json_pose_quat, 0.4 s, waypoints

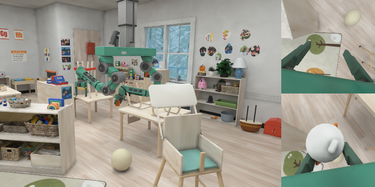R 318 -78 784, 60 -6 -80, -10 -99 0, 61. L 309 358 937, 7 -2 -100, -84 -53 -5, 104. Base. Camera -1658 1116 1370, 77 -60 -20, -61 -79 2
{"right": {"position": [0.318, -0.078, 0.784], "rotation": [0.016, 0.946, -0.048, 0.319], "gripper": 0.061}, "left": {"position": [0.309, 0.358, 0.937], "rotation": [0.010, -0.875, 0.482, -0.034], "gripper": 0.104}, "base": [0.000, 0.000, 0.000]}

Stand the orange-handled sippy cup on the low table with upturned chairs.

{"right": {"position": [0.320, -0.079, 0.785], "gripper": 0.052}, "left": {"position": [0.309, 0.357, 0.937]}, "base": [0.017, -0.103, -0.001]}
